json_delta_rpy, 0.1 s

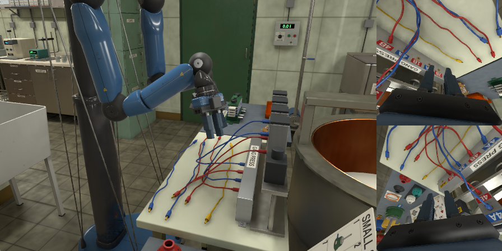R 472 -176 243, 30 -23 -93, 61 79 0, 27. L 439 102 173, 34 20 -92, -52 86 0, 27. Base. Camera 645 -945 584, -30 88 -37, 95 32 0

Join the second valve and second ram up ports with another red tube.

{"right": {"position": {"x": -8.2, "y": -5.0, "z": -12.0}, "rotation": {"roll": 0.0, "pitch": -0.1, "yaw": -4.2}}, "left": {"position": {"x": -5.1, "y": 20.8, "z": -3.0}, "rotation": {"roll": -0.2, "pitch": 0.2, "yaw": 3.9}}}
